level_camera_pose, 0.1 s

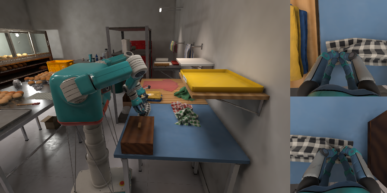R -32 520 964, 40 91 -6, -72 28 -63, 0, tips 0 -8 123, 10 0 123, 0 4 124, -10 0 122. L -10 520 1170, 40 92 -5, 57 -29 -77, 6, tips 0 8 123, 7 0 123, 0 -11 123, -8 0 124. Base. Camera 567, -1 38 93, 100 2 0
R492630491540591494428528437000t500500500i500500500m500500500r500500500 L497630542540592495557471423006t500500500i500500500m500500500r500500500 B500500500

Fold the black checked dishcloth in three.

R490632491t500530475i460500460m500462457r538500463 L495632543539592495557472423000t500469474i463500461m500540461r540500459
